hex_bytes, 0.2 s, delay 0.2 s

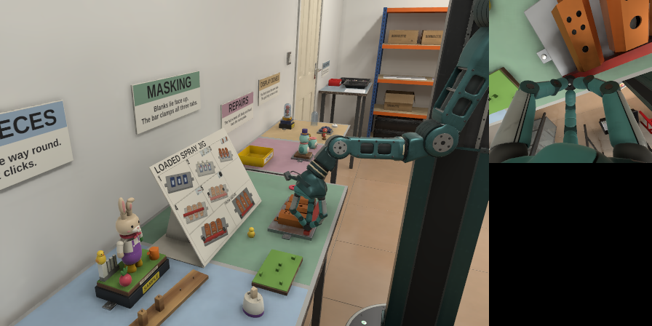R 194 546 941, -1 100 -1, 98 1 22, 13, tips 0 -14 149, 12 7 150, -14 8 150. Base. Camera 601, 0 36 93, 100 0 0

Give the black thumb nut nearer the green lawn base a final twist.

7FF7FE7E6800800800D498007068669208A78A16E189F8A1800800800
